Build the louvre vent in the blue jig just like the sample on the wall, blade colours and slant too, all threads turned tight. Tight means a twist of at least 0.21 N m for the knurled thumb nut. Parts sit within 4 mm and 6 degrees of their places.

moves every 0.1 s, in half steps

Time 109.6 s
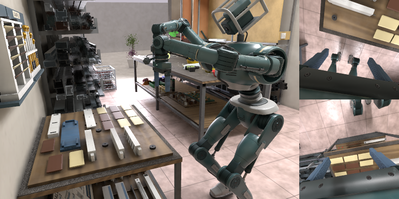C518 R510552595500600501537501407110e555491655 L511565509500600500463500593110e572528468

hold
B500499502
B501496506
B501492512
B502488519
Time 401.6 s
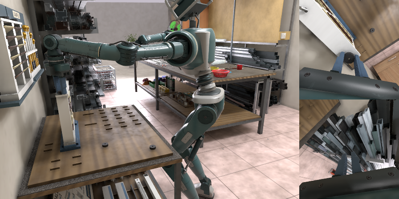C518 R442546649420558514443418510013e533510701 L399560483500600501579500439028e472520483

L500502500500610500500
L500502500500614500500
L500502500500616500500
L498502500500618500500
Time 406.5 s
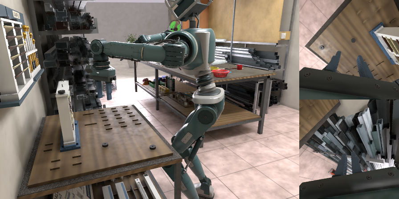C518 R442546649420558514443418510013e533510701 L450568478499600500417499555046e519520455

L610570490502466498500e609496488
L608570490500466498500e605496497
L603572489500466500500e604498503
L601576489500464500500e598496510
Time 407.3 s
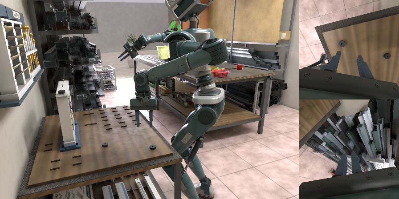C518 R442545649420558514443418510013e533510701 L491601474499600501400499508046e558519458

L552572494500474500500e519494507
L530552496500482498500e498488498
L514526498e492490497
Le493490497
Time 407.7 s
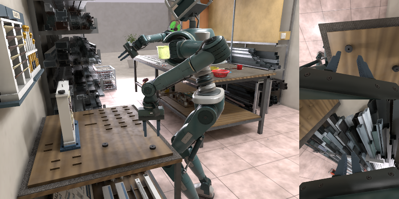C518 R442546649420558514443418510013e533510701 L497611473500600501400500496046e560517459

L500500500500500500500
hold
L498504500
L500520500500496500500
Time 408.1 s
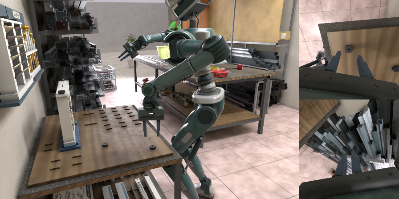C518 R442546649420558514443418510013e532510701 L496611473500600501400500496046e559517458

L500540502500492500500
L500558502500490500500e476528491
Re500504500 L500566500500490500500e475534492
L500556500e479530495
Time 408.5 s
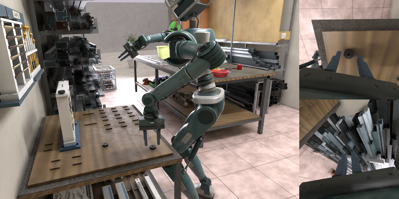C518 R442546649420558514443418510013e533510701 L496623474500600501401500489046e555522457

L500540500e479516495
L500520500e490508498
L500508500e496502499
Le500500500
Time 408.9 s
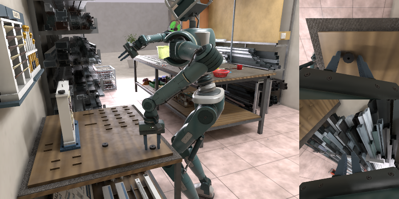C518 R442546649420558514443418510013e533511701 L496627474500600501401500489046e552524456

L500500500500500500478
L500500500
hold
hold
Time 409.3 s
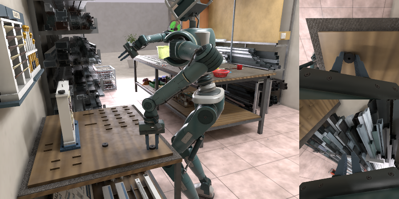C518 R442546649420558514443418510013e533510701 L496627474500600501401500489029e552524456

hold
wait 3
L500478500
L498452500500494500500
L487418506500470500500e536482509
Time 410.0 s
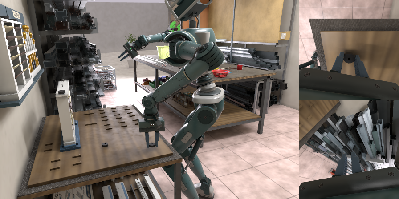C518 R442546649420558514443418510013e532510701 L496622474500600501401500487029e554522457

Re500498500 L470394513500442500500e534492509
L448386520500418502500e510502502
L433390528500406502500e477512493
L418394534500402502500e443518486
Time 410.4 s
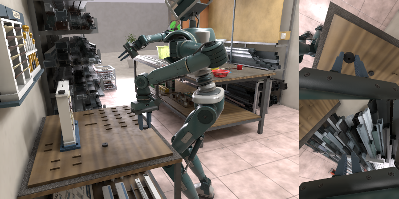C518 R442546649420558514443418510013e532510701 L487600477499600500420499440029e556521457

L411400537502404500500e418518482
L401406539502402502500e398510483
L397412543502402502500e383506489
L395416544500404502500e378500496
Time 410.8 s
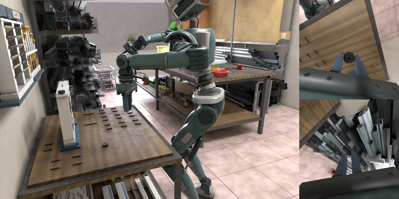C518 R442546649420558514443418510013e532510701 L468580485498600501477500403029e538524454

L393420544500406502500e372492507
L392426546502406502500e373490517
L390430547502406502500
L388434547502404502500
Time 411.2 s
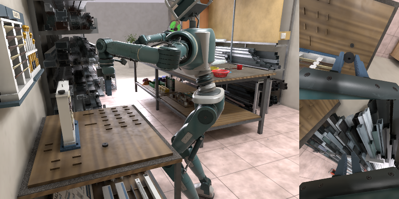C518 R442546649420558514443418510013e532510701 L446564494498600500542501409029e511522457

L386438547502404502500
L384442548502404502500
L384446548503404504500
L382454550501404504500e399470582
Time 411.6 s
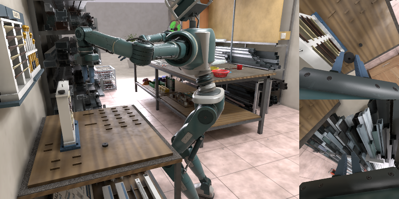C518 R442546649420558514443418510013e533510701 L422552504497600501590503457029e487518470

L380462548500404502500
L382472548502404502500
L387488545503408504500
L399508539501412504500
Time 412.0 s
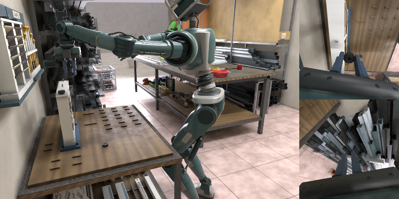C518 R442546649420558514443418510013e532510701 L398545514497600501597503523029e468512491

L412532533501416504500
L436542522501432504500
L463538510501454504500
L484524500500476502500
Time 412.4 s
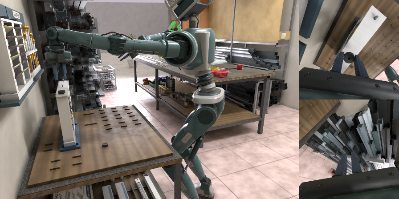C518 R442546649420558514443418510013e532510701 L384552520495600500575503566029e460512509

L493510497500490500500
L498502498
hold
hold
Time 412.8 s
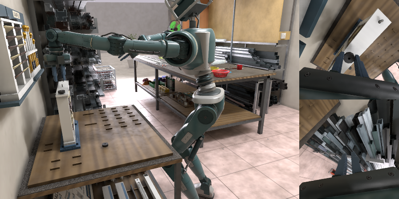C518 R442546649420558514443418510013e533510701 L384553519496600500572503569029e459512511

L501500496500496500500
L505500493500488500500
L512502488502476498500
L517504481503464495500
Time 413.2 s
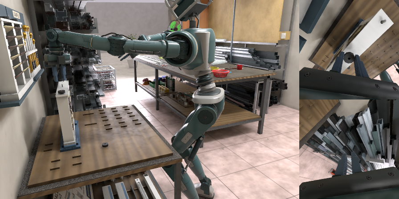C518 R442546649420558514443418510013e533510701 L385553518496600500566503575029e460513508

L517504481503466493500
L512504486501474496500
L507502495500486498500
hold
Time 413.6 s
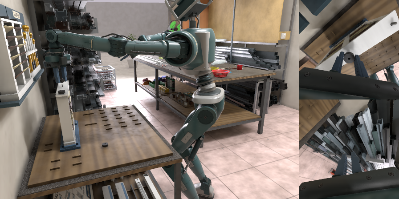C518 R442546649420558514443418510013e533510701 L387554515499600501550500586029e461513505

L502504498
L500508498
L500510500
L500510502
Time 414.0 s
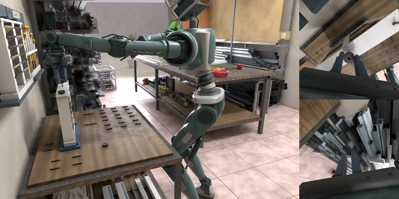C518 R442546649420558514443418510013e533510701 L388555515499600501550500586029e461514504

L500510500
L498510500
L500508500
hold
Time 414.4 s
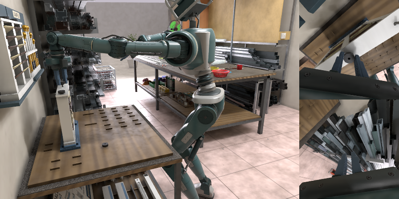C518 R442546649420558514443418510013e533510701 L388557515499600501550500586029e461515504

hold
hold
L500506500
L500512500500506500500
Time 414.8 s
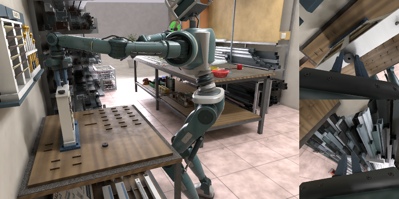C518 R442546649420558514443418510013e533510701 L388558515499600501551500586029e461515504

L500512500500536500500
L500504500500570500500
L500502500500596500500
L500502500500610500500
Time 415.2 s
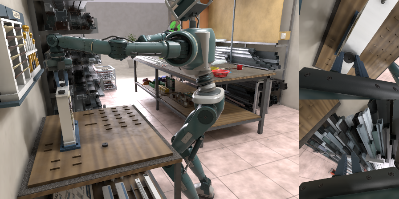C518 R442546649420558514443418510013e533510701 L388559515499600501587500549029e461516503

L500502500500616500500
L500500500500616500500
L500500500498618500500
L500500500498618500500
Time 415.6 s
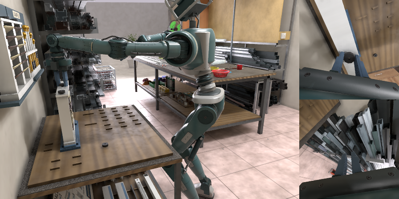C518 R442546649420558514443418510013e533510701 L388559515499600501595501469029e461516504

L500500500500616500500
L500500500500616500500
L500500500500618500500
L500500500500618500500
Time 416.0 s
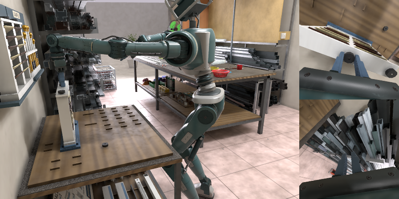C518 R442546649420558514443418510013e533510701 L387559515499600501540501409029e461516504

L500500500500616500500
L500500500500616502500
L500500500500616502500
L500500500498616500500
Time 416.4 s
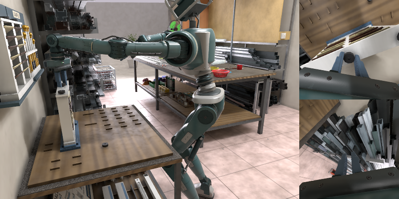C518 R442546649420558514443418510013e533510701 L387559515499600501460501408029e461516503

L500500500498618500500
L500500500500618500500
L500500498500618502500
L500500498498616502500
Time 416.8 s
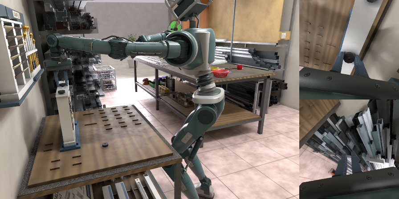C518 R442546649420558514443418510013e533510701 L388559515499600501405500469029e461516504

L500500500498616502500
L500500500498616500500
L500500500500618500500
L500500500500618500500
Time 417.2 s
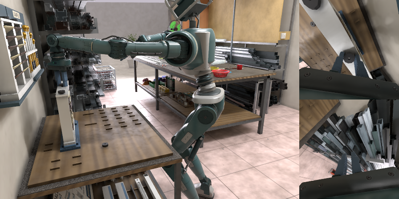C518 R442546649420558514443418510013e533510701 L388559515499600501413499549029e461516503

L500500500500618500500
L500500500498614500500
L500500500498606500500
L500500500500592500500
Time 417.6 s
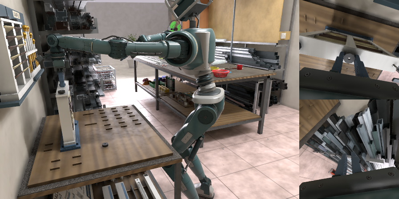C518 R442546649420558514443418510013e533510701 L388559515499600501473499596029e461516503

L500500500500556500500
hold
L500500500500504500500
hold
hold
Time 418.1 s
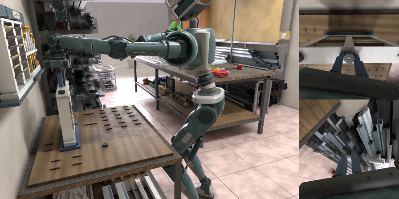C518 R442546649420558514443418510013e533510701 L388559515499600501490499599029e461516503

L500500500500500500510
hold
hold
hold
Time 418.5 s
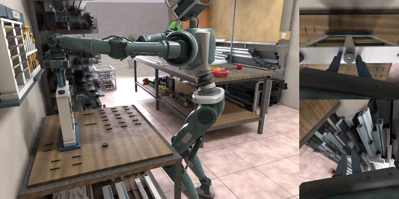C518 R442546649420558514443418510013e533510701 L388559515499600501490499599039e461516503

L500502500500494500500
L500502500500464500500
L500500500500428500500
L500498500500402500500
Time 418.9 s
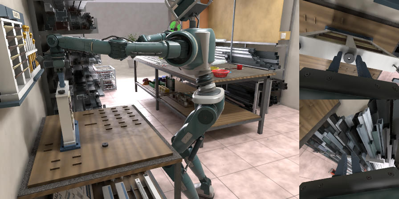C518 R442546649420558514443418510013e533510701 L388559515499600501457499590039e461516503

L500500500500390500500
L500500500502384500500
L500500500502384500500e498494500
L500500500502384500500
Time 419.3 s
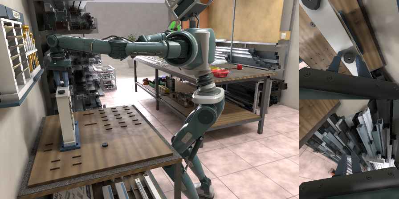C518 R442546649420558514443418510013e533510701 L387559515499600501405499530039e461515503

L500500500500384500500
L500500500500384500500
L500500500502384500500
L500500500502382500500
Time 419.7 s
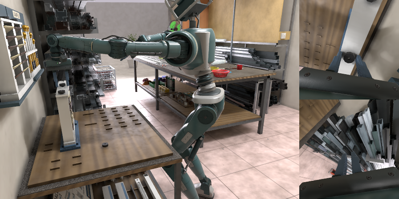C518 R442546649420558514443418510013e533510701 L387559515499600501413499450039e461515503

L500502498502382498500
L500500500500384498500
L500500500500384500500
L500500500500384500500
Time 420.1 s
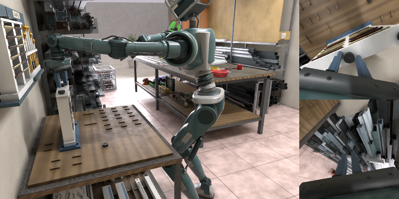C518 R442546649420558514443418510013e533510701 L387559515499600501479501402039e461515503

L500500500500384500500
L500500502500382500500
L500500500500382500500
L500500498502384500500
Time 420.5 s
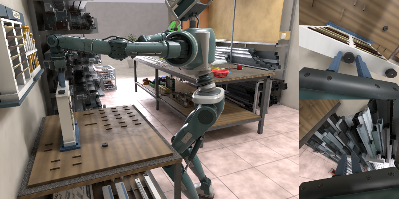C518 R442546649420558514443418510013e533510701 L387559515499600501559501419039e461516503

L500500500502384500500
L500500500502384500500
L500500500500384500500
L500500500500382498500
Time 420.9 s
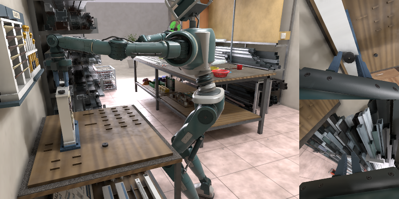C518 R442546649420558514443418510013e533510701 L387559515499600501599501488039e461516503

L500500500500382498500
L500500500502384500500
L500500500502386500500e502494498
L500500500500394500500
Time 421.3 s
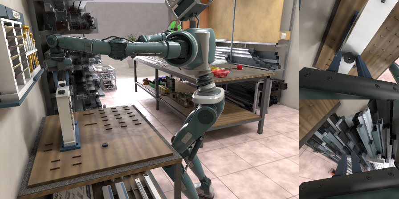C518 R442546649420558514443418510013e533510701 L387559515499600501576500565039e461516503

L500498500500408500500
L500500500500444500500
hold
L500500502500496500500
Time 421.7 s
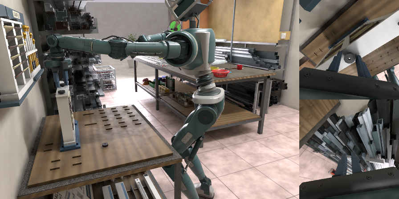C518 R442546649420558514443418510013e533510701 L387559515499600501550500587039e461516503

L500500502500500500484
hold
hold
hold
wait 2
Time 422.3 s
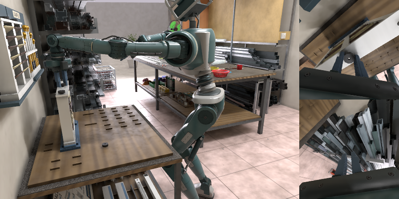C518 R442546649420558514443418510013e533510701 L387559515499600501550500587028e461516503

L500500500500536500500
L500500500500574500500
L500500500500600500500
L500500500500610500500
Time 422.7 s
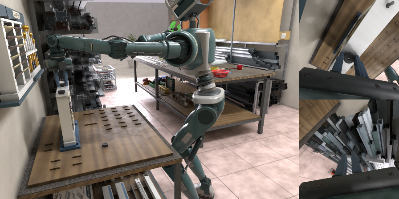C518 R442546649420558514443418510013e533510701 L387559515499600501582500558028e461516503

L500500500498616500500
L500500500498616500500
L500500500500616500500
L500500500500618500500
